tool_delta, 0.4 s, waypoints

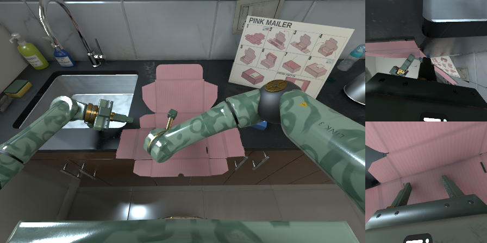R -49 525 314, 3 78 63, 100 0 -5, 78. L -214 499 365, 87 48 13, 1 -28 96, 0. Base. Head 0 54. Camera 1405, 0 81 58, 100 0 0

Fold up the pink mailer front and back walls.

R488507476503451494500 L468398484478506548501 B500500500 E500500
